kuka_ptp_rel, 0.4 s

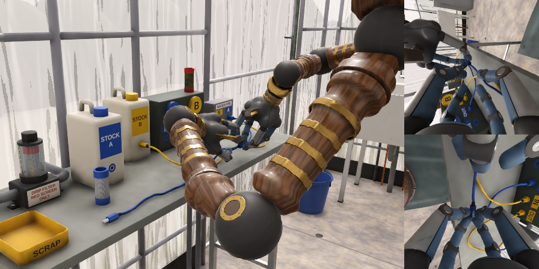R joints 34 75 -103 134 43 -97 146, 549 -36 55, 47 -1 -88, 61 -72 33, 11, tips 0 -17 178, 17 6 177, 2 13 176, -11 -3 176. L joints 80 51 -98 120 99 -58 -9, 556 90 87, 11 -89 -44, -73 22 -64, 37, tips 0 29 179, 29 0 178, 0 -28 179, -28 0 179. Torso joints 303. Base. Camera -87 1067 462, 57 -77 -29, -80 -60 2

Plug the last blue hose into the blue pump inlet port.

R: PTP_REL {A1 -1.30, A2 0.16, A3 -5.85, A4 3.95, A5 -13.04, A6 -3.97, A7 5.14}
R: GRIP(0.0)
R: SET_index({index_x 1.0, index_y 0.9, index_z 1.0})
R: SET_middle({middle_x -0.5, middle_y 0.9, middle_z 0.3})
R: SET_ring({ring_x -1.0, ring_y 0.0, ring_z 0.0})
L: PTP_REL {A1 -3.68, A2 -1.92, A3 -1.74, A4 -0.29, A5 -4.82, A6 2.70, A7 3.26}
L: GRIP(37.8)
